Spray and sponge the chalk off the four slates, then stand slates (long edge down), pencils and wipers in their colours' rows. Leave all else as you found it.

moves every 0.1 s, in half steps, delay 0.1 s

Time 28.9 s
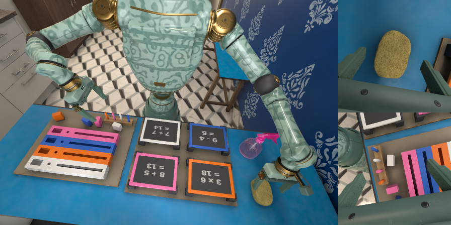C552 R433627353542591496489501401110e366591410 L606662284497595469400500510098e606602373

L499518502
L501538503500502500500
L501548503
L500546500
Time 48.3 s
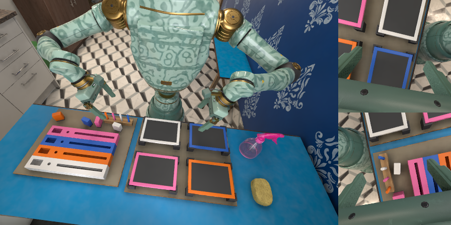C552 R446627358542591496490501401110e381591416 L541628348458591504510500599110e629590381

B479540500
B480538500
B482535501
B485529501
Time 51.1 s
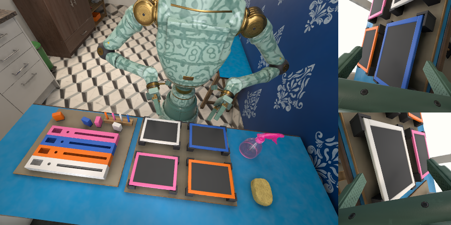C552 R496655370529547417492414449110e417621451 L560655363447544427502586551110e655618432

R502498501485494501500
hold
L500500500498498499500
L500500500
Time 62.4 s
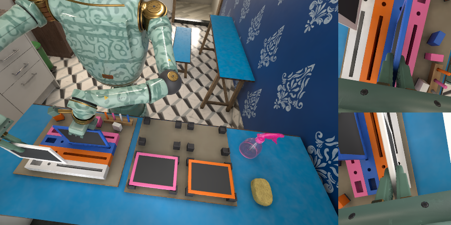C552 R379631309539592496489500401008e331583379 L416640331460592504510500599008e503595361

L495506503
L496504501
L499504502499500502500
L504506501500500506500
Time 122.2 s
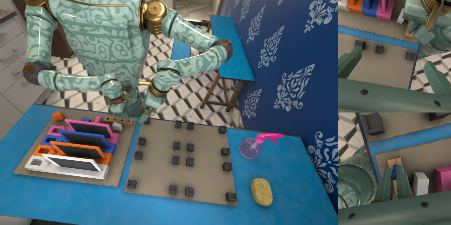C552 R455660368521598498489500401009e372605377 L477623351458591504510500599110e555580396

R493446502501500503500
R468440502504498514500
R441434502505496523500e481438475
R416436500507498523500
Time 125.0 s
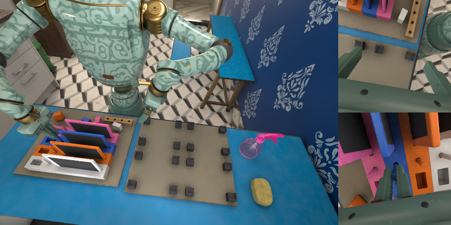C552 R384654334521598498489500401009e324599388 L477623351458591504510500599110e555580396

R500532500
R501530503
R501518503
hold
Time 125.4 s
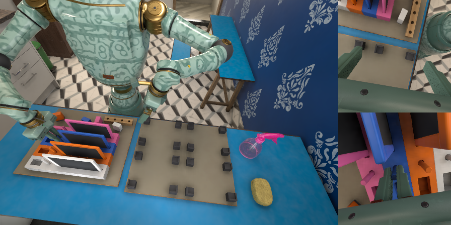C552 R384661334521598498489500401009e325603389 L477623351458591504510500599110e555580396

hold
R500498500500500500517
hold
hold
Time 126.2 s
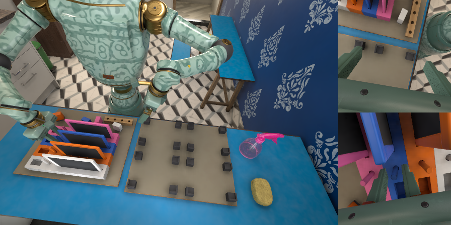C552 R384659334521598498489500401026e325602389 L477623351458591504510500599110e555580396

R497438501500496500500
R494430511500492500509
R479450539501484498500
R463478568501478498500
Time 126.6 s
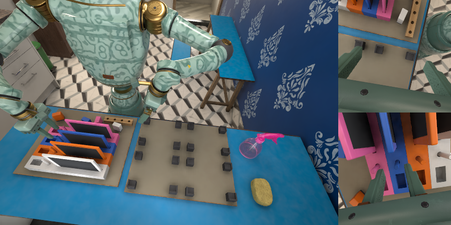C552 R382647338521598499495500400035e320596390 L477624351458591504510500599110e555580396

R454504584500478500500
R456520585502480501500
R457532583501480503500
R457540581501482503500
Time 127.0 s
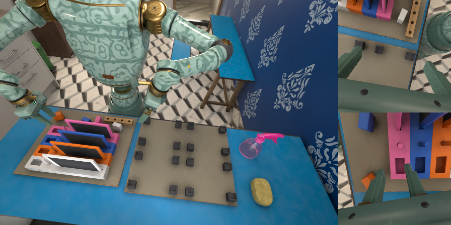C552 R373650355520598502511499401035e308596403 L477623351458591504510500599110e555580396

R460542580501482503500
R464542573501480503500
R472534554501480503500
R481524534501482503500
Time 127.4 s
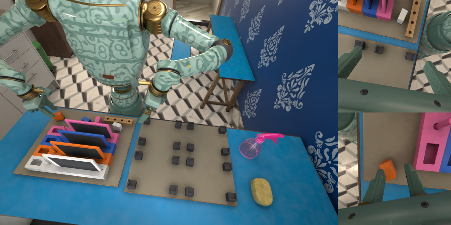C552 R365658369518598504523500403035e302597413 L477623351458591504510500599110e555580396

R491512516499490502500
R498504506499496502500
R500500500
hold
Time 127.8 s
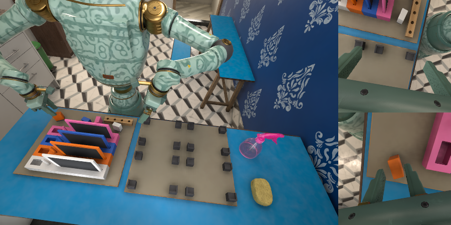C552 R364660372517598505530500405035e301597416 L477623351458591504510500599110e555580396

R500502500
R501522498501492498500
R501544498499484497500
R502542501498488499500
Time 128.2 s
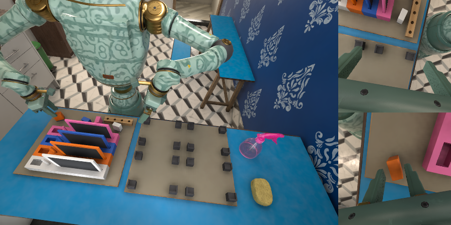C552 R364665371517598506535500406035e302599416 L477623351458591504510500599110e555580396

R500524500
R500510500
R500502500500500500500
hold
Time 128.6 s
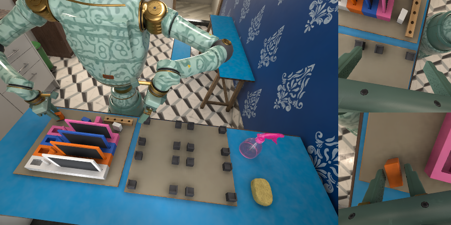C552 R364668371517598506537499407035e303601416 L477623351458591504510500599110e555580396

R500498500500500500482
hold
hold
hold
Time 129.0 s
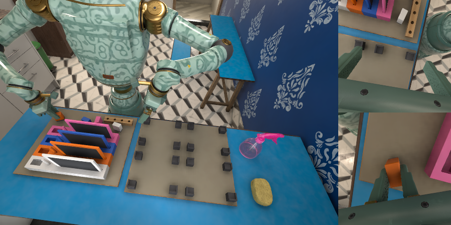C552 R364668371517598506537499407021e303601416 L477623351458591504510500599110e555580396

R502496501
R501476496501506498500
R500456485501514498500
R501446456500522500500
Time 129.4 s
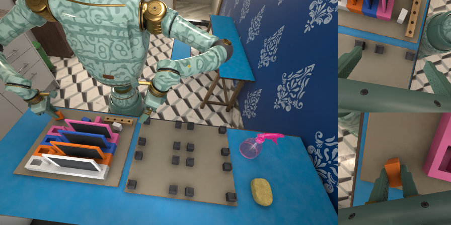C552 R364665370518598506534499406021e302600416 L477623351458591504510500599110e555580396

R505448426500528500500
R507458408503528499500
R509472400501524498500
R510484396500522500500
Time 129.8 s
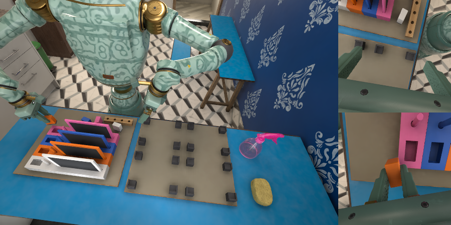C552 R365655354519598504515501401021e305597407 L477623351458591504510500599110e555580396

R512494399499520502500
R512502399497520503500
R512508405497520503500
R509512425497520501500
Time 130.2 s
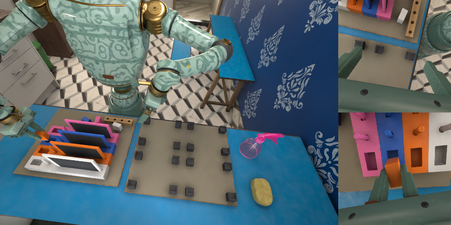C552 R368654332519598501500501400021e317597393 L477623351458591504510500599110e555580396

R506510449497518501500
R502506475497512501500
hold
R500500500
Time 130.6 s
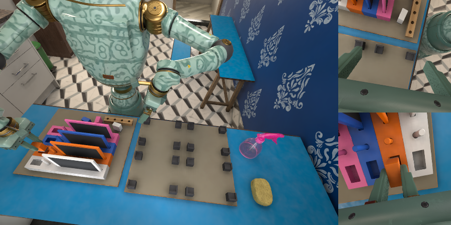C552 R370656323518598498489500401021e325598387 L477623351458591504510500599110e555580396

hold
R500502500
R499510502502498501500
R497518501
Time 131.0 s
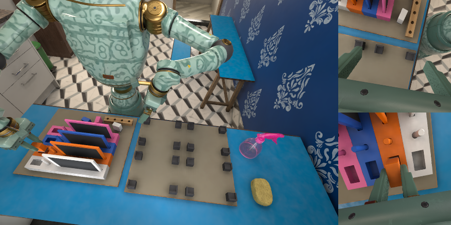C552 R370657322518598498489500401021e325598387 L477623351458591504510500599110e555580396

R497524501
R500524500
R500524500
R500522500
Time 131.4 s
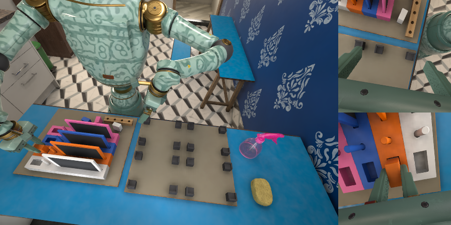C552 R369662322518598499490501401021e327600387 L477623351458591504510500599110e555580396

R499514502
hold
R499500502
hold
R500500500500498500513
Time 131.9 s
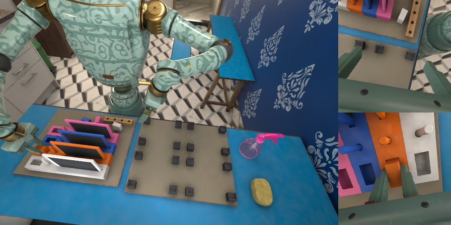C552 R369664322518598499490501401021e327601387 L477623351458591504510500599110e555580396

hold
hold
hold
R499496502
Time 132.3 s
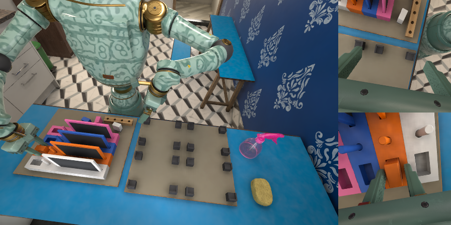C552 R369664322518598499491501400034e328601387 L477623351458591504510500599110e555580396

R501474503500502500500
R503448503501506498500
R517428514501524484500
R533416527501544471519
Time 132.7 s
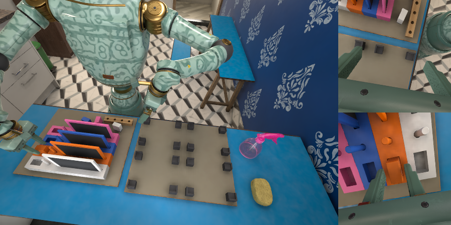C552 R370659323519598499489501401034e326599387 L477623351458591504510500599110e555580396

R549418543500552468500
R561426553497550472500
R573440561495548475500
R579454561495548482500
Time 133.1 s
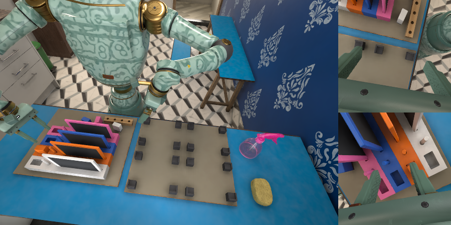C552 R379642331536592488456505410053e315596395 L477623351458591504510500599110e555580396

R585468561496546486500e500512506
R589478558497544491500e518518489
R594488553497546495500
R596498548499548497500
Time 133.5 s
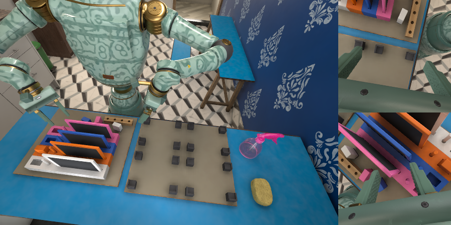C552 R396635345539588472429508430053e314598396 L477624351458591504510500599110e555580396

R597510539502548501500
R598522534504550501500
R595534526507552504500
R591546519511552506500
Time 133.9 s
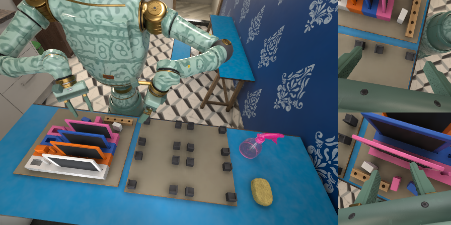C552 R419638354524588460407509464053e339603381 L477623351458591504510500599110e555580396

R586558513517556507500
R577566508521558507500
R561566505525558506500
R542564505530556503500
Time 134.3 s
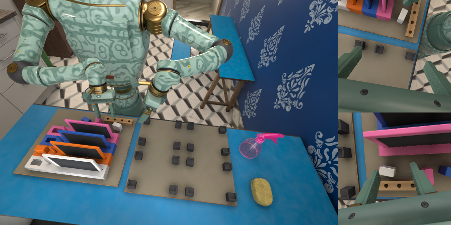C552 R437651357502594466400505505053e367606377 L477624351458591504510500599110e555580396

R523548505527544500500e553516511
R509530505520530498500
R501514503
R499504502503504499500
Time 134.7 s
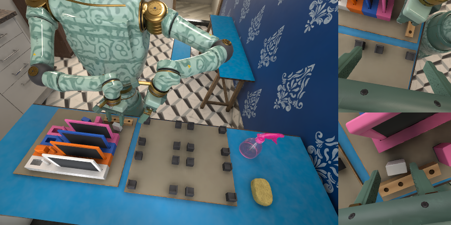C552 R442659357494598483406500533053e374608379 L477623351458591504510500599110e555580396

R500500500
hold
R500504500
R497524501499496497500
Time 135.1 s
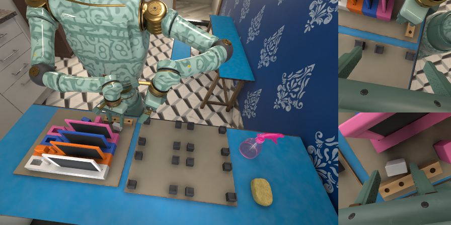C552 R442660357494598484406500535053e375608379 L477623351458591504510500599110e555580396

R497542503499494497500
R497538503
R499524502
R500510500
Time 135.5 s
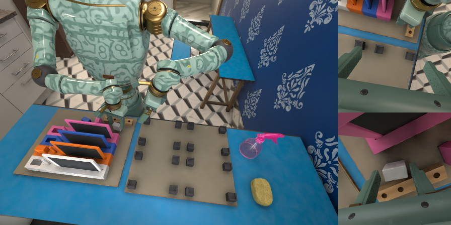C552 R442667358495598483405501532053e374612382 L477623351458591504510500599110e555580396

R500502500
hold
R499500502498500499481
hold
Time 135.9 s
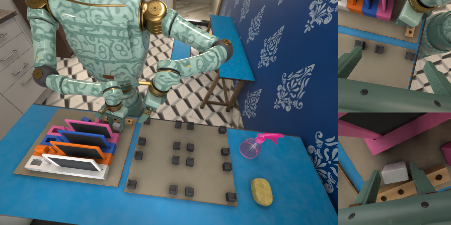C552 R442668357495598483405501532053e374613382 L477623351458591504510500599110e555580396

hold
hold
R498494499501498498500
R496468501500496494500
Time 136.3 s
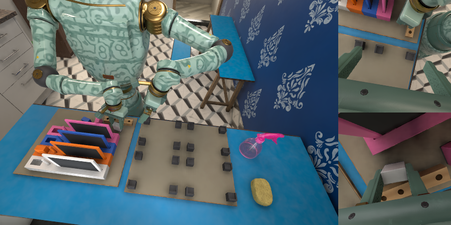C552 R442668358496598482405502532039e373613382 L477624351458591504510500599110e555580396

R493440502498492487500
R480418502496488480500
R464408501497488478500
R450410499497488482500
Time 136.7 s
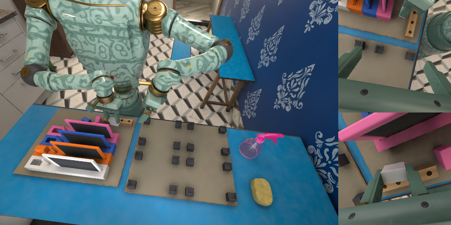C552 R438654358508598480404513525039e365610380 L477623351458591504510500599110e555580396

R440414496497490484500
R432422491498490487500e416474507
R425430484499490489500e418476514
R418438476499492491500e419474518
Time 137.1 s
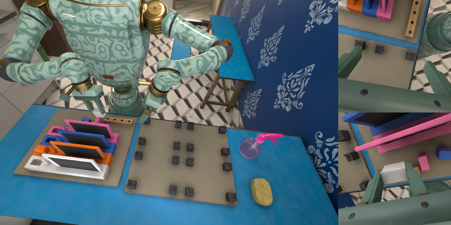C552 R425637356521596479405525517039e347604379 L477624351458591504510500599110e555580396

R414448468500494494500e423474524
R410462459501494496500e430480528
R408476452500494500500e440484529
R411490444499494502500e453492527
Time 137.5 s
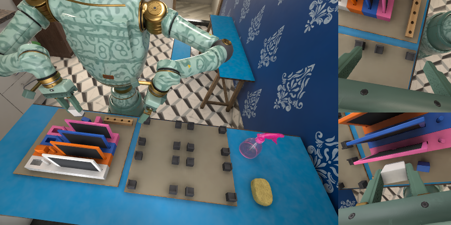C552 R407627348526595480405529512039e331599384 L477623351458591504510500599110e555580396

R413502438e467496523
R418516434501498504500e480502517
R423526433499498508500e493506508
R428536431501498511500e506510500
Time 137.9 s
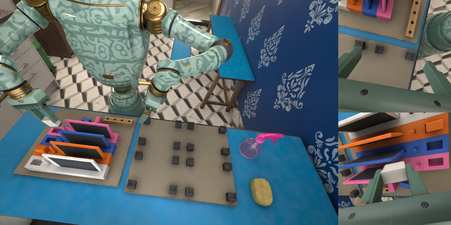C552 R387629332524595482404526509039e323598389 L477623351458591504510500599110e555580396

R434546431500500513500
R442558433500500515500
R447568435499500516500
R455574444500502521500
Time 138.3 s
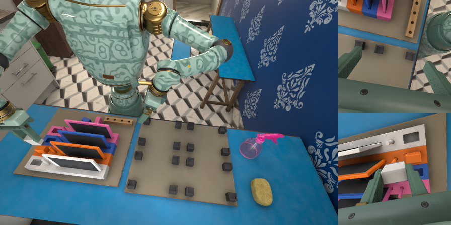C552 R375639319516597483402518508039e326600387 L477623351458591504510500599110e555580396

R464578455499504523500
R476568469499504523500
R488548484498502518500
R496524494
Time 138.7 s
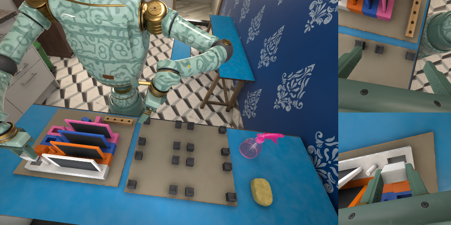C552 R368654310501599483401503511039e334603384 L477623351458591504510500599110e555580396

hold
hold
hold
R500510500
R501522498500502500500
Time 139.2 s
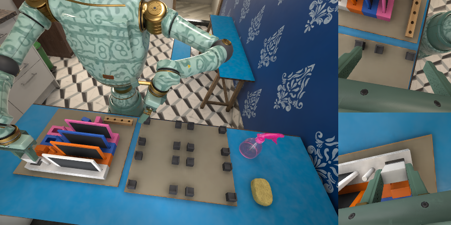C552 R368656309499598482401501510039e336604383 L477623351458591504510500599110e555580396

R501526498
R500524500
R501524503
R502522501
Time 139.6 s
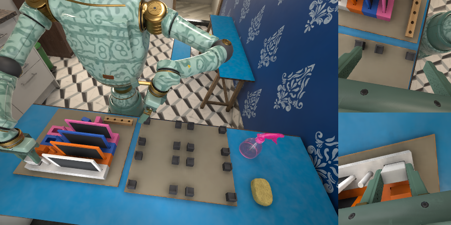C552 R368661309498598482401500511039e338606384 L477624351458591504510500599110e555580396

R500514500
hold
R499504502
hold
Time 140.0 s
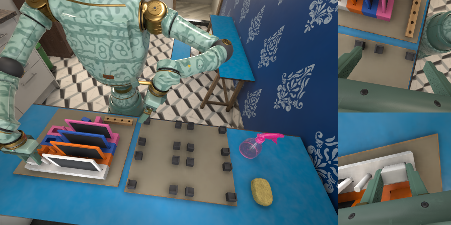C552 R368664309499598482401501511039e338607384 L477623351458591504510500599110e555580396

R499504502502500501510
hold
hold
hold
hold
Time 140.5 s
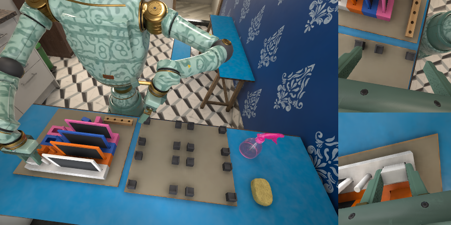C552 R368664309499598482401501511048e338607384 L477623351458591504510500599110e555580396

hold
R500494500
R500476500
R501456503499498497500
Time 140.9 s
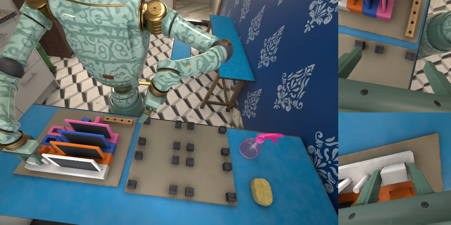C552 R368665309498598483401500511049e339607384 L477623351458591504510500599110e555580396

R503442509491482495500
R507438523482464492486
R515446551478452491500
R524456575478448489500
